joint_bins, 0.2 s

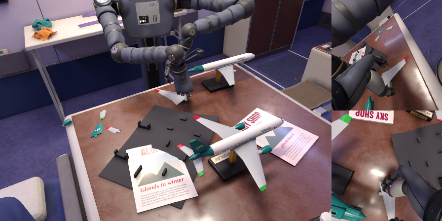R joints 62 -8 -56 59 52 -94 52, 525 127 789, -60 13 -79, 80 14 -58, 0, tips 15 41 125, 24 48 125, 7 50 125, -10 41 62, -22 40 56. L joints 86 48 -99 124 66 -51 24, 440 83 822, 0 7 -100, -53 84 6, 72, tips 15 -3 124, 24 -90 125, 6 -90 125, -10 -40 66, -21 -39 59. Torso joints 587. Base. Camera 1473 -68 1444, -78 7 -62, 14 99 -7

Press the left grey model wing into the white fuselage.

129 127 128 126 128 128 126 0 128 128 128 128 128 128 128 128 128 128 128 129 129 128 128 120 114 127 115 113 129 138 192 128 128 128 128 128 128 128 128 128 128 128 128 128 128 128 128 128 128 128
